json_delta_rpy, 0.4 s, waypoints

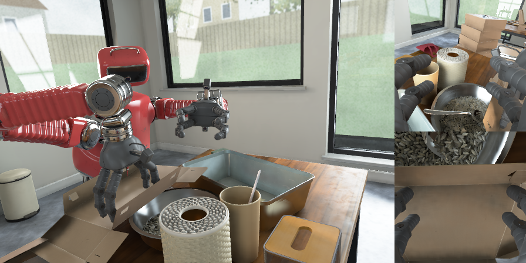R 473 -481 80, -3 11 -99, -25 -96 -9, 108, tips 18 -62 147, 18 62 147, -18 62 147, -18 -62 147. L 605 -368 217, 23 -97 -10, -97 -24 10, 68, tips 18 42 147, 18 -42 146, -18 -42 147, -18 42 147. Camera 842 -935 360, -38 89 -24, 92 38 -8

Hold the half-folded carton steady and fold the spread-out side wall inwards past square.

{"right": {"position": {"x": 27.2, "y": -6.2, "z": 2.8}, "rotation": {"roll": 0.4, "pitch": -0.8, "yaw": 0.0}, "thumb": {"thumb_x": 0.0, "thumb_y": -0.1, "thumb_z": 0.0}, "index": {"index_x": 0.0, "index_y": 0.4, "index_z": -0.1}, "middle": {"middle_x": 0.0, "middle_y": 0.4, "middle_z": -0.1}, "ring": {"ring_x": 0.0, "ring_y": -0.4, "ring_z": -0.1}}, "left": {"position": {"x": -0.1, "y": -0.2, "z": -0.4}, "rotation": {"roll": 0.1, "pitch": 0.3, "yaw": -0.1}, "thumb": {"thumb_x": 0.0, "thumb_y": 0.3, "thumb_z": -0.1}, "index": {"index_x": 0.0, "index_y": -0.5, "index_z": 0.1}, "middle": {"middle_x": 0.0, "middle_y": -0.4, "middle_z": 0.0}, "ring": {"ring_x": 0.0, "ring_y": -0.1, "ring_z": 0.1}}}
